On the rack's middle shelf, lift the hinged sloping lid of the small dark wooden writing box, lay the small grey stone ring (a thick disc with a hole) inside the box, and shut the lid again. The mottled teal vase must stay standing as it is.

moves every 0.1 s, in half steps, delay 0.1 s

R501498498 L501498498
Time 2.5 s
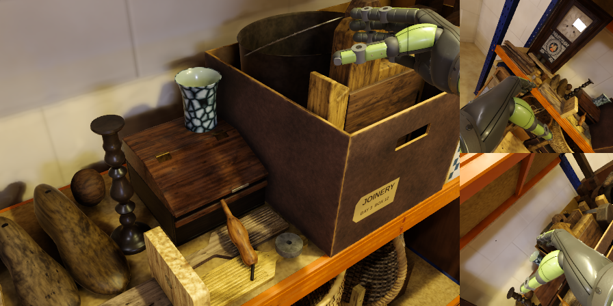C535 R536548380408514538537491593096t515488623i521606624m504606625r487607622l472604602e636553373 L485604249512531594599489491096t515512623i521394624m504394625r487393622l472396602e545644169

R499498497
R493504496496496502500
R485512494489492503500e495506504
R474522492483488506500e493506505
R464530486474484508500e488510509
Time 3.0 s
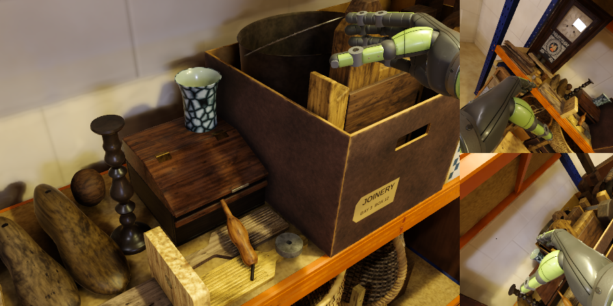C535 R535549379407515534534496594096t515488623i521606624m504606625r487607622l472604602e636554373 L485604249512531594599489491096t515512623i521394624m504394625r487393622l472396602e545644169

R455540481467478509500e485520514 L499500497
R449546476459474511500e482526515
R443554470448474514500e478530518
R441558462440472516500e476536518
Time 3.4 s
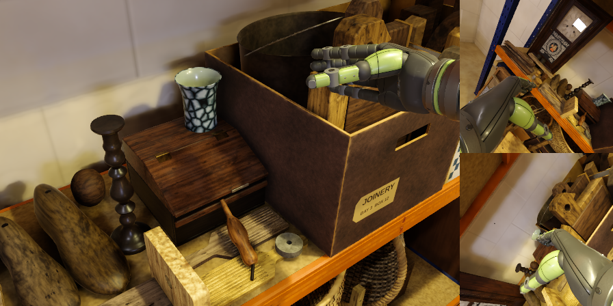C535 R525558375402513516519521596096t515488623i521606624m504606625r487607622l472604602e633557376 L485604249512531594599489491096t515512623i521394624m504394625r487393622l472396602e545644169

R440558452432472519500e479538520
R441558446422472520500e474542517
R442556440413474519500e474546517
R445550434406476520500e472552516
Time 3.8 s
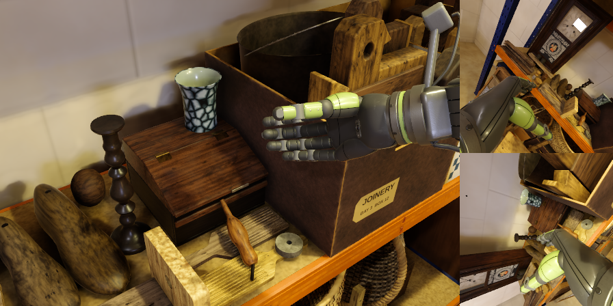C535 R512571365400501491494568573096t515488623i521606624m504606625r487607622l472604602e627566380 L485604249512531594599489491096t515512623i521394624m504394625r487393622l472396602e545644169

R451540433397478519500e471558514
R457530439391482518500e475558511
R460522445384484514500
R465514452380486512500
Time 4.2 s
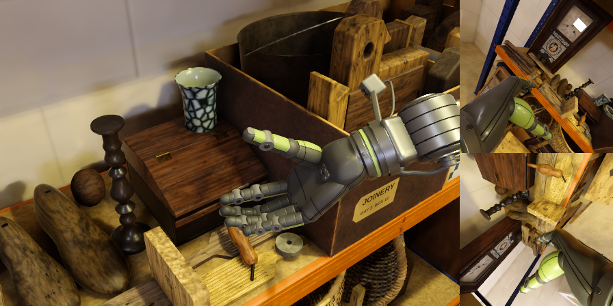C535 R500580352404475486475597503096t515488623i521606624m504606625r487607622l472604602e621579383 L485604249512531594599489491096t515512623i521394624m504394625r487393622l472396602e545644169

R470506467377490513500
R474502485376492512500
R476504502377494510500
R480506519379496510500e484574488
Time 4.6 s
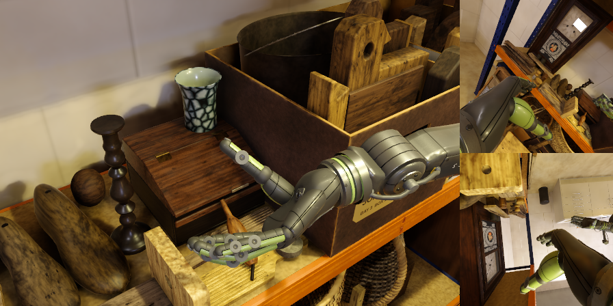C535 R493583347408463514469547417096t515488623i521606624m504606625r487607622l472604602e614598383 L485604249512531594599489491096t515512623i521394624m504394625r487393622l472396602e545644169

R485512531383498511500e489564487
R490520542386500513500e488560484
R493532553391504514500e490562481
R498540561399506516500e494560478
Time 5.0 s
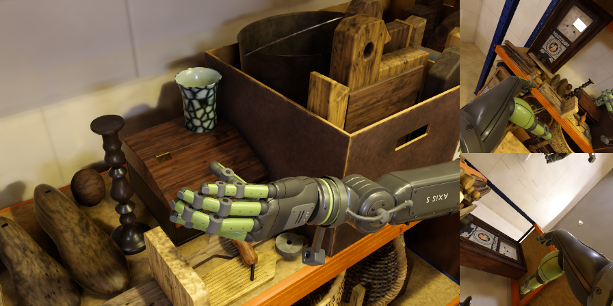C535 R489588356411480541469462413096t515488623i521606624m504606625r487607622l472604602e612611380 L485604249512531594599489491096t515512623i521394624m504394625r487393622l472396602e545644169

R504548562408508516500e495556476
R509556561415510516500e498552476
R514560556425514515500e499548477
R515562550434514515500e499542477
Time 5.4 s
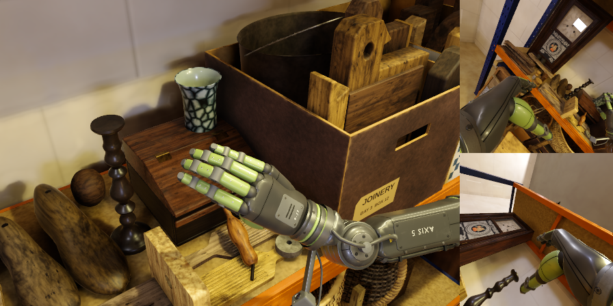C535 R491601371415503553473412461096t515488623i521606624m504606625r487607622l472604602e612622375 L485604249512531594599489491096t515512623i521394624m504394625r487393622l472396602e545644169

R517560542441514515500e498536478
R520554534452514512500e502530480
R518548529463514509500e500524484
R516536521472512509500e501520487
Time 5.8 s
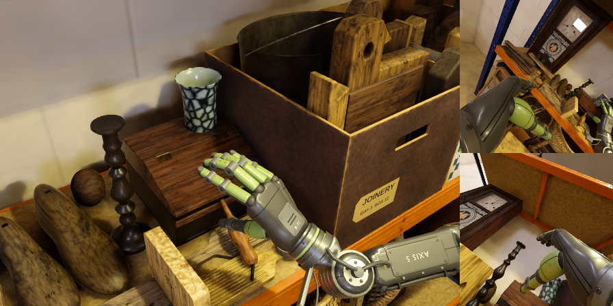C535 R494614380419516557480402499096t515488623i521606624m504606625r487607622l472604602e612628371 L485604249512531594599489491096t515512623i521394624m504394625r487393622l472396602e545644169

R514526512480508507500e500514491
R508516507487504502500
R503504502496502500500
hold
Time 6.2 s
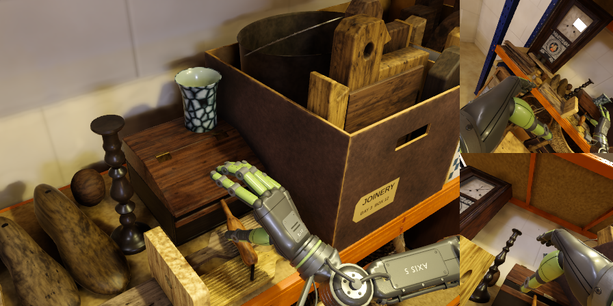C535 R497621384422522559485403517096t515488623i521606624m504606625r487607622l472604602e612631369 L485604249512531594599489491096t515512623i521394624m504394625r487393622l472396602e545644169

hold
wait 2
R502496497
R503494495
hold
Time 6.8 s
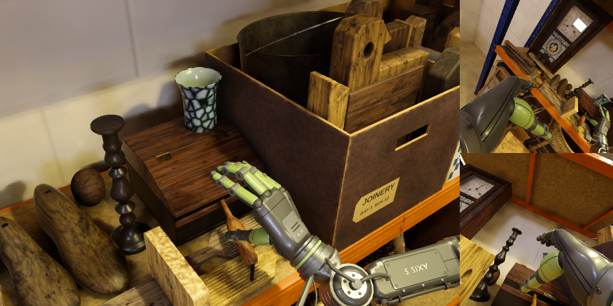C535 R497621383423522559485403517096t515488623i521606624m504606625r487607622l472604602e612631369 L485604249512531594599489491096t515512623i521394624m504394625r487393622l472396602e545644169

hold
R504496500500502500500t500501500i500499500m500499500r500499500l500499500
R510496506496506495500t500512501i500488501m500488500r500488500l500491505
R518496513491512492500t500512501i500486501l500492504
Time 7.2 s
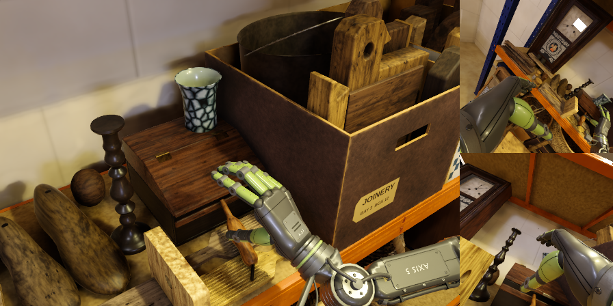C535 R498620384423523560485403518096t515489623i521604625m504605625r487606622l472603603e612631369 L485604249512531594599489491096t515512623i521394624m504394625r487393622l472396602e545644169

R528496520486518488500t500514501i500487500m500488500r500489500
R534496526484522484500t500513500i500488500m500488500r500488500l501489503
R535496527482524483500t500512500i500488500m500488500r500488500l500488502
R535498527482524483500t500505500i500495500m500489500r500489500l500495501
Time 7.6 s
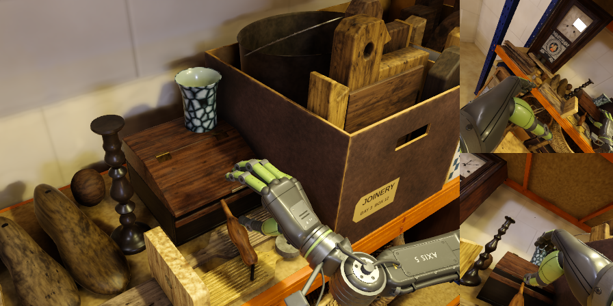C535 R504621389435537567479407531064t515507625i521585625m504588625r488588622l473588609e614630370 L485604249512531594599489491096t515512623i521394624m504394625r487393622l472396602e545644169

R533502528482524483500t500504500i500496500m500495500r500495500
R527508529482524483500m500500499r500497500l500498499
R515522530486520485500t500512499i500493499m500499499e487500499
R507538532487518486500t500502500i500498500m500498500e486504497
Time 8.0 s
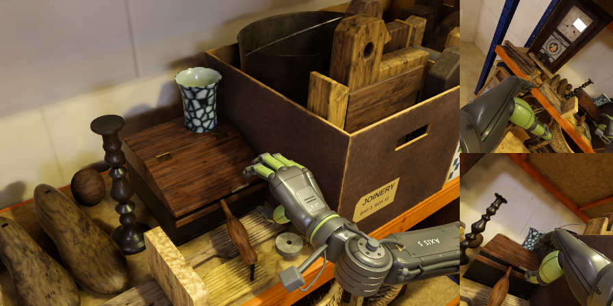C535 R511623396454554570475416548052t515513624i521579625m504581625r488581622l473583609e613629371 L485604249512531594599489491096t515512623i521394624m504394625r487393622l472396602e545644169

R503544532488516489500t501510499i500495500m500495500
R499540530490514490500t500496500i500503500m500499500
R496526528492510493500i500503500m500501500
R492510526497506498500
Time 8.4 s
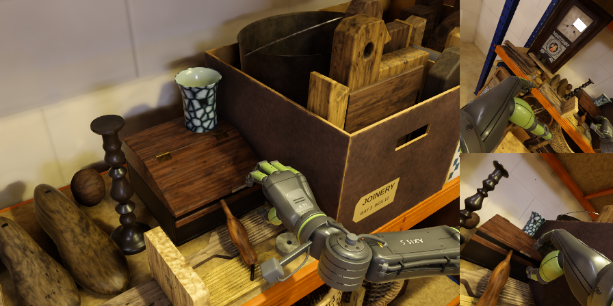C535 R512633403467563570474423558044t515518624i521577625m504578625r488580622l473581609e610631369 L485604249512531594599489491096t515512623i521394624m504394625r487393622l472396602e545644169

R489498524
R487492523
R490490517
R493492512
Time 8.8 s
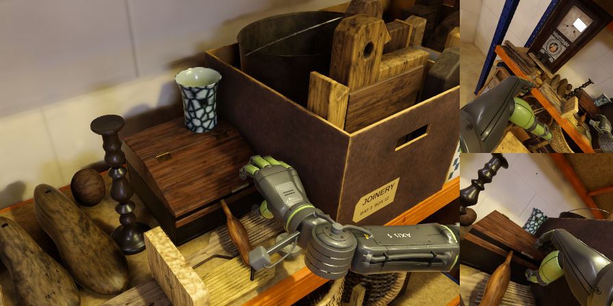C535 R509633409468564570474423559050t515515624i521579625m504580625r488580622l473581609e606631369 L485604249512531594599489491096t515512623i521394624m504394625r487393622l472396602e545644169

R497494505
hold
hold
hold
R499498506501500498500
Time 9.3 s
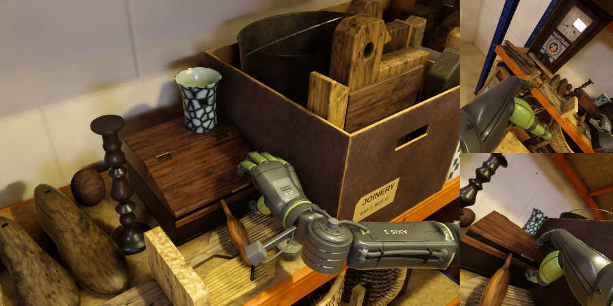C535 R509633410468564570474423559050t515515624i521579625m504580625r488580622l473581609e606631369 L485604249512531594599489491096t515512623i521394624m504394625r487393622l472396602e545644169

R494498515
R488498521
R487500523
R488498521
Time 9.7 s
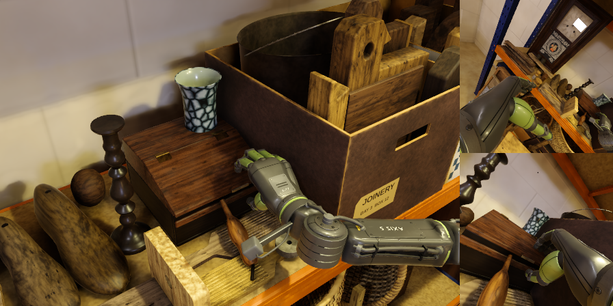C535 R507633414469564570474423559050t515515624i521579625m504580625r488580622l473581609e604630369 L485604249512531594599489491096t515512623i521394624m504394625r487393622l472396602e545644169

R490494517
R493490512
R495488509
R496488507
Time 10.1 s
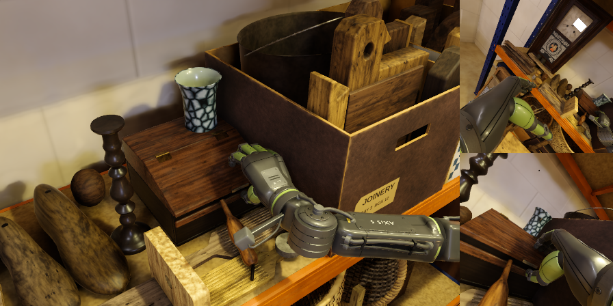C535 R504633418469564570474423559050t515515624i521579625m504580625r488580622l473581609e602630370 L485604249512531594599489491096t515512623i521394624m504394625r487393622l472396602e545644169

R497486505
R498484503e495490509
R498480503
R500476500t500503500
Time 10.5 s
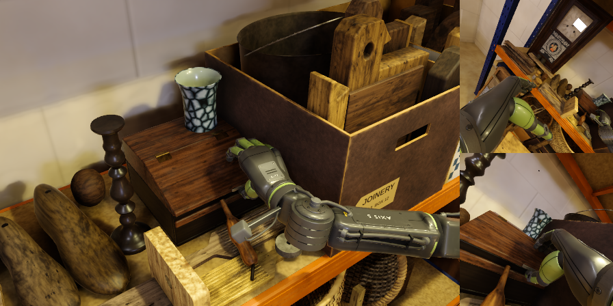C535 R503631419469564570474423559052t515512624i521579625m504580625r488580622l473581609e601629371 L485604249512531594599489491096t515512623i521394624m504394625r487393622l472396602e545644169

R501472498
R502466497t501504500
R503460495
R502452492500502500500
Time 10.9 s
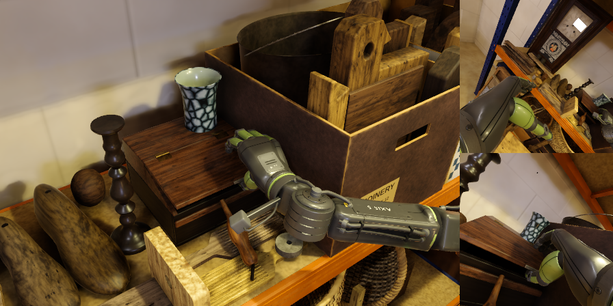C535 R503624420469564570474423559051t515514624i521579625m504580625r488580622l473581609e600626372 L485604249512531594599489491096t515512623i521394624m504394625r487393622l472396602e545644169

R498444492500506500500
R492438493500510500500
R489438496500510500500
R486438501500510500500e453482498
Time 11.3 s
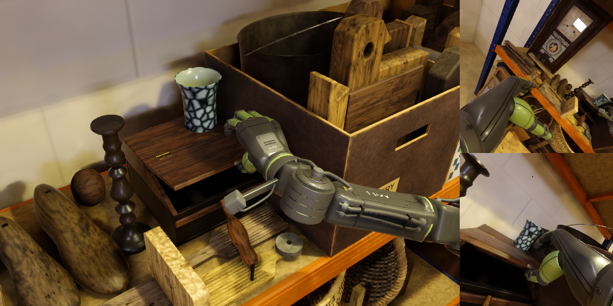C535 R502613419473565571477424560049t515515624i521579625m504580625r488580622l473581609e592624372 L485604249512531594599489491096t515512623i521394624m504394625r487393622l472396602e545644169

R484436507500510500500e451478497
R480438511502510501500e444478493
R475442516503512499500t500501500e441476490
R474446522501512498500t500501500
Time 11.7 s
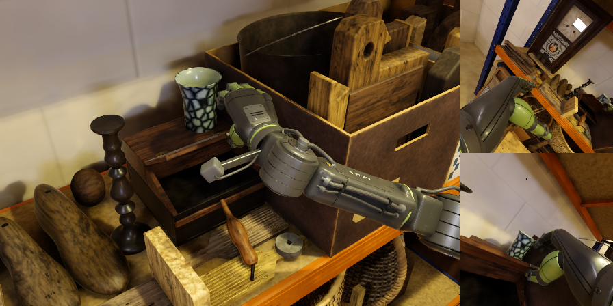C535 R498601421478565573481424562049t515515624i521579625m504580625r488580622l473581609e584621371 L485604249512531594599489491096t515512623i521394624m504394625r487393622l472396602e545644169

R472452525500508500500t500501501
R470458529501506503500
R473464531502504501500
R477470533502502501500
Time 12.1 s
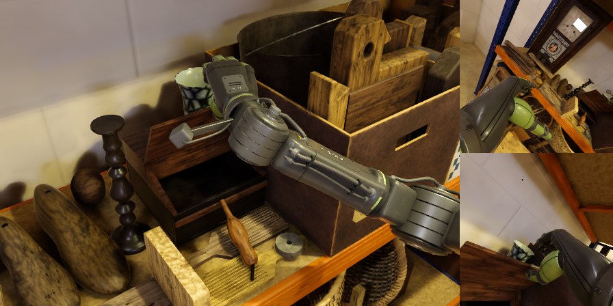C535 R492592427483565574485424563049t515515625i521579625m504580625r488580622l473581609e571614368 L485604249512531594599489491096t515512623i521394624m504394625r487393622l472396602e545644169

R477474533
R480482528t500499499
R484486523
R487490518
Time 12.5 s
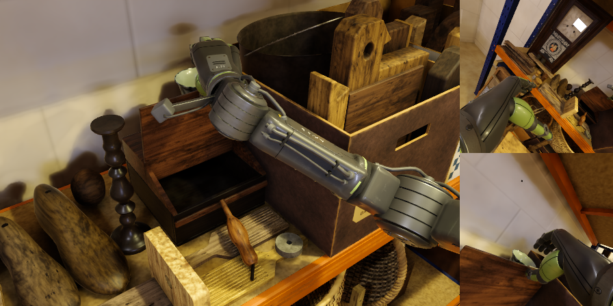C535 R486587434484565575486424563049t515515625i521579625m504580625r488580622l473581609e565608367 L485604249512531594599489491096t515512623i521394624m504394625r487393622l472396602e545644169

R491492516
R494494510
R494494506
hold
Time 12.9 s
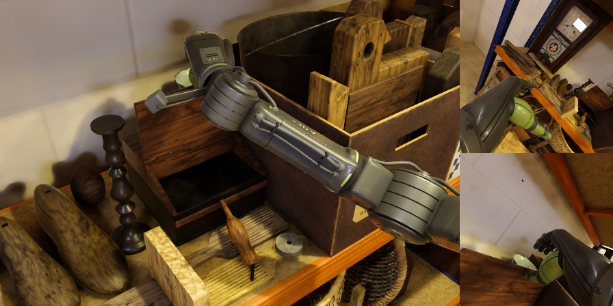C535 R484586438484564575486424563050t515514624i521579625m504580625r488580622l473581609e562605366 L485604249512531594599489491096t515512623i521394624m504394625r487393622l472396602e545644169

R501496498
hold
hold
hold
R508498482t500494500i500506500m500506500r500506500l500506500
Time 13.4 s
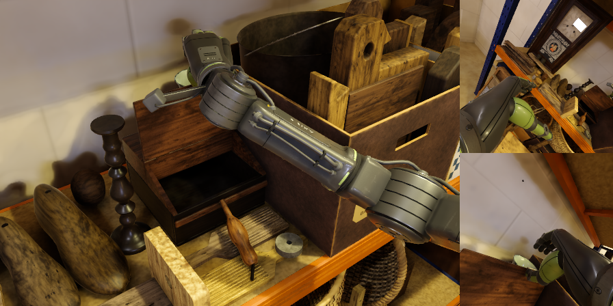C535 R483586439484564575486424563050t515514624i521579625m504580625r488580622l473581609e561605365 L485604249512531594599489491096t515512623i521394624m504394625r487393622l472396602e545644169

R514500464t500491500i500509500m500509500r500509500l500507500
R520502449
R524506438
R529514433495500497500e524524507
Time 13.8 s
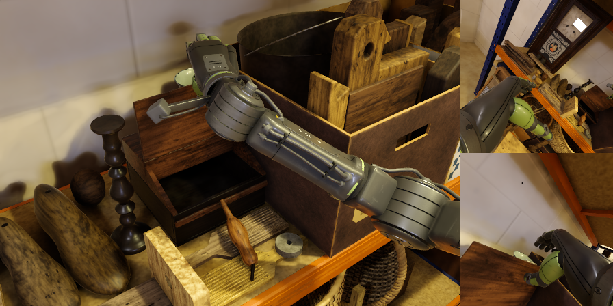C535 R486587431483564575486423563067t515506624i521588625m504588625r488588622l473588609e564609366 L485604249512531594599489491096t515512623i521394624m504394625r487393622l472396602e545644169

R534520432490498494500e526522508
R538528430484494491500e524528502
R539534428480492491500e523530499
R541538429478492490500
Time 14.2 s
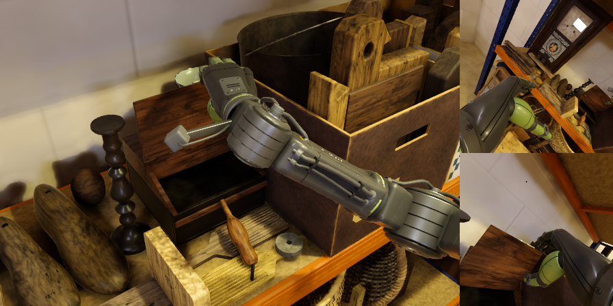C535 R493593415484571568481430568068t515506624i521588625m504588625r488589622l473588609e570615367 L485604249512531594599489491096t515512623i521394624m504394625r487393622l472396602e545644169

R542540430479490488500
R545544438482490487500
R549550447483490486500
R553558456484488484500
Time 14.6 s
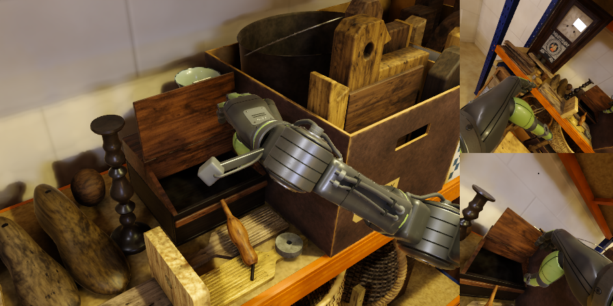C535 R502603401486581557470442576068t515506624i521588625m504588625r488589622l473588609e576621367 L485604248512531594599489491096t515512623i521394624m504394625r487393622l472396602e545644169

R553562463487486483500
R554564466487486483500
R554564466486486485500e563520506
R551562471486486485500
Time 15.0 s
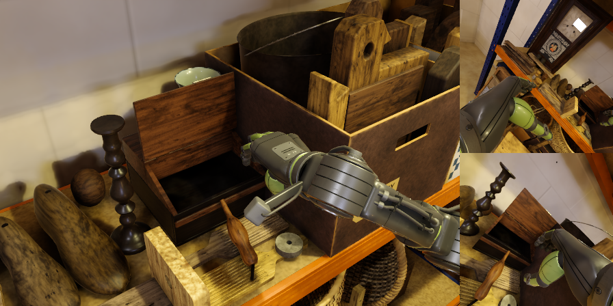C535 R515619391491589545454456577068t515506624i521588625m504588625r488589622l473588609e592629369 L485604249512531594599489491096t515512623i521394624m504394625r487393622l472396602e545644169

R545560477487486483500
R538558485488488484500
R532554493489490487500
R523546497491492488500
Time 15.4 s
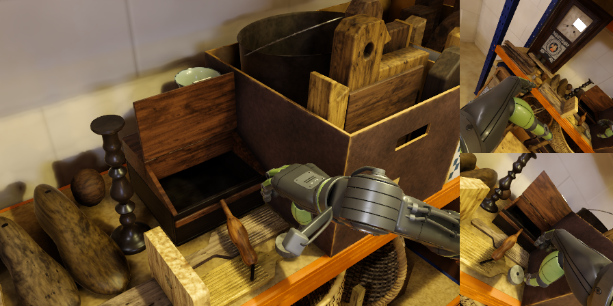C535 R523631388496593537444468576068t515506624i521588625m504588625r488589622l473588609e601631369 L485604249512531594599489491096t515512623i521394624m504394625r487393622l472396602e545644169

R517534498494494490500
R510516499
R505502499498498499500
R501498498
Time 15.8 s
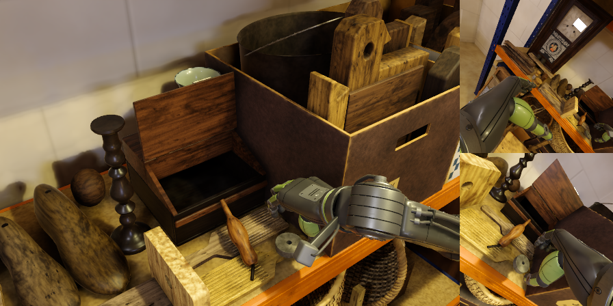C535 R527637388500594533439474575068t515506624i521588625m504588625r488589622l473588609e607633368 L485604249512531594599489491096t515512623i521394624m504394625r487393622l472396602e545644169

R501498498
hold
hold
R500508504496500495500
R501522510491500492500
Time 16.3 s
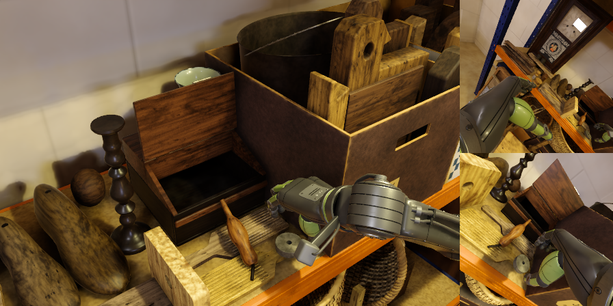C535 R527637388501595532439475575068t515506624i521588625m504588625r488589622l473588609e607633368 L485604249512531594599489491096t515512623i521394624m504394625r487393622l472396602e545644169

R501532514487500490500
R500536516486500488500
R500534516488500489500
R499530513489500491500
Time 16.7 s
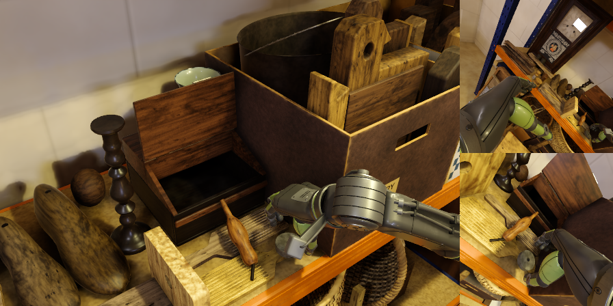C535 R527645391509597523437488577068t515506624i521588625m504588625r488589622l473588609e606633367 L485604249512531594599489491096t515512623i521394624m504394625r487393622l472396602e545644169

R500524509
R501518505497500498500
R502516501
R502512501498500499500
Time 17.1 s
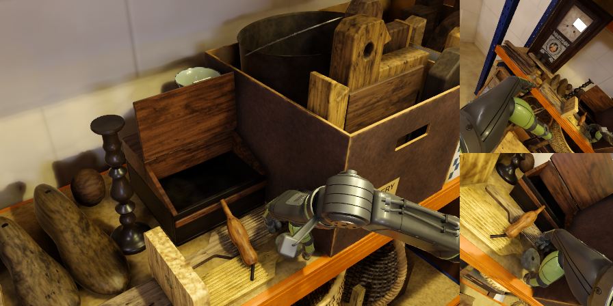C535 R527651393512598517437494578068t515506624i521588625m504588625r488589622l473588609e606634367 L485604249512531594599489491096t515512623i521394624m504394625r487393622l472396602e545644169

hold
hold
R502498497
hold
hold
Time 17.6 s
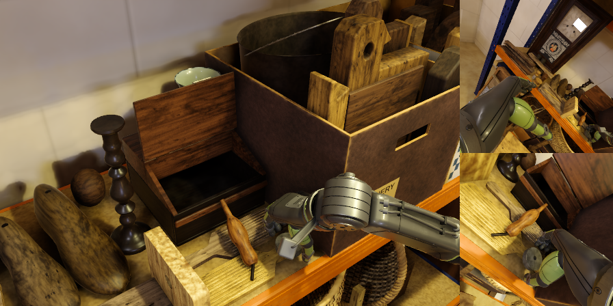C535 R527653393513598517437495578068t515506624i521588625m504588625r488589622l473588609e607635366 L485604249512531594599489491096t515512623i521394624m504394625r487393622l472396602e545644169

hold
Rt500514500i500487500m500488500r500488500l500487500
hold
Rt500513500i500488500m500488500r500488500l500490500
R501496498t500501500i500501500m500502500r500496500l500501500
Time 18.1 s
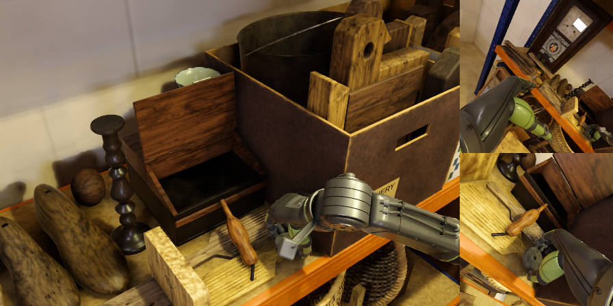C535 R527653393513598517437495578047t515516625i521578625m504577625r488577622l473576609e607635366 L485604249512531594599489491096t515512623i521394624m504394625r487393622l472396602e545644169

Rt501510499i500496500m500501500l500502500
Rt502520496i500490498m500498499
Rt502523495i499487498m500495499
Rt502524494i499482497m500492499r500499500l500499500
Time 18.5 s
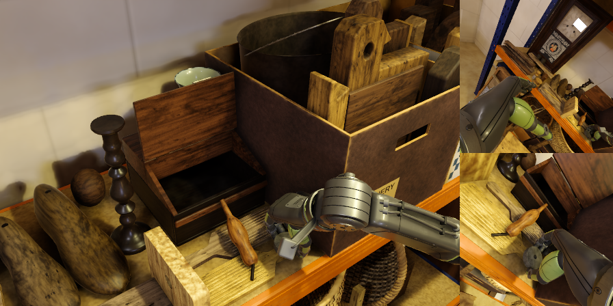C535 R527653393513598517437495578045t515519624i521580625m504579625r488576622l473578609e607635366 L485604249512531594599489491096t515512623i521394624m504394625r487393622l472396602e545644169

Ri499481497m500491499r500496500l500496500
hold
hold
hold
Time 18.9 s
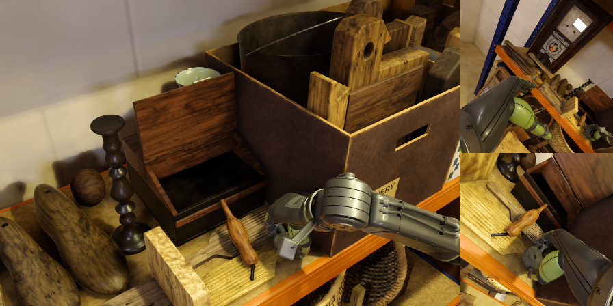C535 R527653393513598517437495578044t515519624i521579625m504577625r488572622l473574609e607635366 L485604249512531594599489491096t515512623i521394624m504394625r487393622l472396602e545644169

R500488496
R500478496
R499464493505502503500
R497452489509504508500e490488510
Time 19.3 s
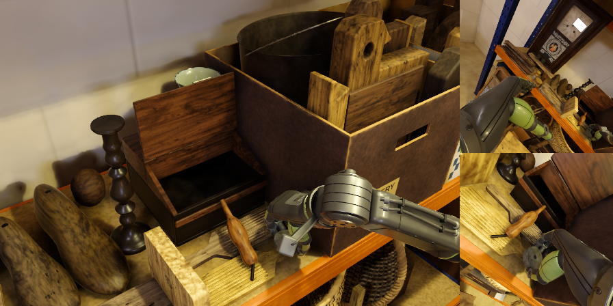C535 R527650393513598517437494578044t515519624i521579626m504577625r488572622l473574609e606634367 L485604249512531594599489491096t515512623i521394624m504394625r487393622l472396602e545644169

R496442486514508512500
R494436487518512517500
R482440495517516519500t500524494m501493498
R473446507515522518500
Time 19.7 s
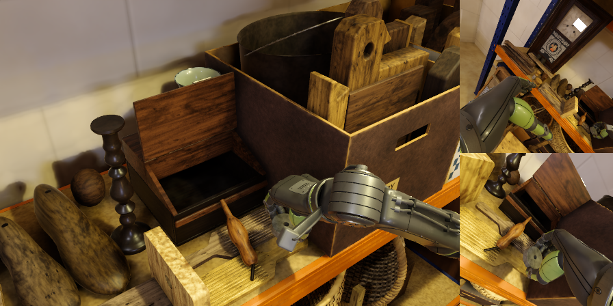C535 R524638391504596528444479580044t515519624i521579626m504577625r488572622l473574609e603632368 L485604249512531594599489491096t515512623i521394624m504394625r487393622l472396602e545644169

R465452517515526518500
R462454522512528519500
R462458522511528518500
R463460525509530517500
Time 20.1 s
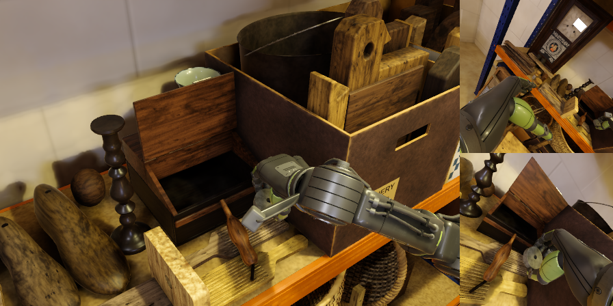C535 R516628396498593538465464587044t514519624i521579626m504577625r488572622l473574609e592631367 L485604249512531594599489491096t515512623i521394624m504394625r487393622l472396602e545644169

R462474534501530514500
R465488542492530514500
R468494548486530513500
R470496549484530512500
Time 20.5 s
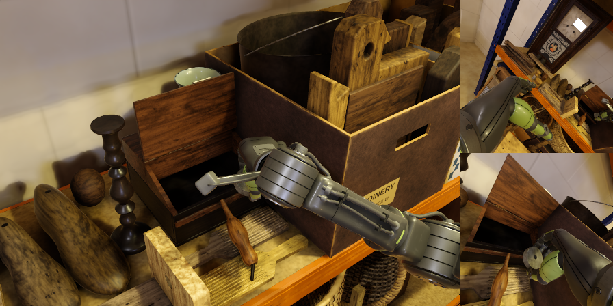C535 R508624404497593537490463592044t514519624i521579626m504577625r488572622l473574609e578628364 L485604249512531594599489491096t515512623i521394624m504394625r487393622l472396602e545644169

R469498551486530513500
R467498550486530513500t503524494
R470498549484530512500
R471502548484528512500
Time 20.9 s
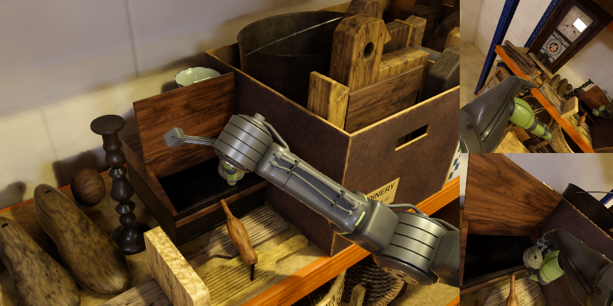C535 R499625417496597524518477596044t515519624i521579626m504577625r488572622l473574609e561618359 L485604249512531594599489491096t515512623i521394624m504394625r487393622l472396602e545644169

R476512542483524513500
R481522533481518512500
R488522525485512510500
R490518517488508509500
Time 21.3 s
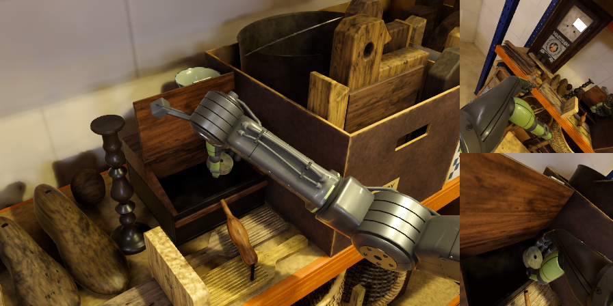C535 R495629424492599514533490594044t515519624i521579626m504577625r488572622l473574609e555609358 L485604249512531594599489491096t515512623i521394624m504394625r487393622l472396602e545644169

R495510509
R500500500499502502500
hold
hold
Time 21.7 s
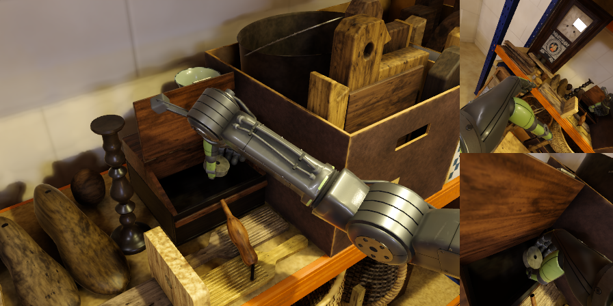C535 R494631425489599510536495593044t515519624i521579626m504577625r488572622l473574609e553605357 L485604249512531594599489491096t515512623i521394624m504394625r487393622l472396602e545644169

R501506498
R499518497
R498528496
R497530498
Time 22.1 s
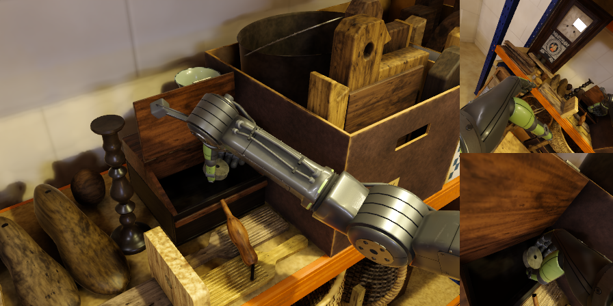C535 R493634425489599510536494593044t515519624i521579626m504577625r488572622l473574609e553606357 L485604249512531594599489491096t515512623i521394624m504394625r487393622l472396602e545644169

R497530501
R499530502
R499528502
R498526503
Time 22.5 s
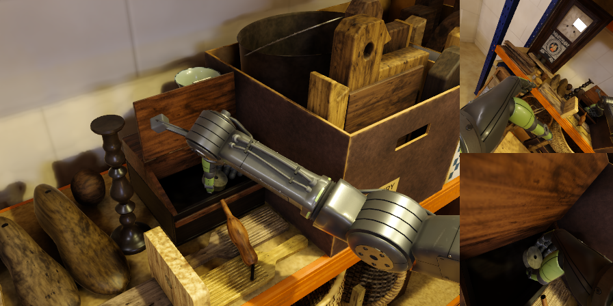C535 R492642426489599510536494593044t515519624i521579626m504577625r488572622l473574609e553608356 L485604249512531594599489491096t515512623i521394624m504394625r487393622l472396602e545644169

R499522502
R500518500
R500514500
R500512500
